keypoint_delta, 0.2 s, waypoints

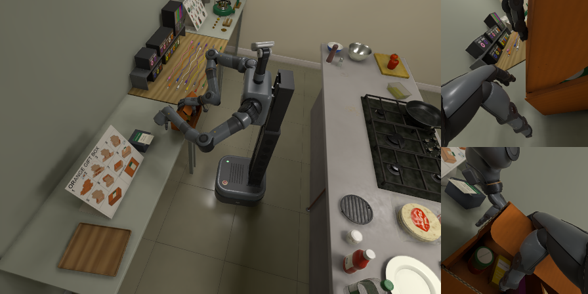R -158 1173 1238, -38 92 8, -92 -38 11, 92, tips 11 -19 118, 28 90 125, 6 88 125, -17 91 121. L -291 1251 1209, -3 98 21, 12 22 -97, 96, tips 17 13 122, 29 -105 124, 6 -107 125, -18 -107 121. Base. Camera 2161, 6 78 62, 100 -7 0

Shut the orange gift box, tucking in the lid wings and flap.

R498506500492495502518511499t500501500i500495500m500496500r500500500 L499501500500499500500499500t500500500i500498500m500500500r501501500 B500500500
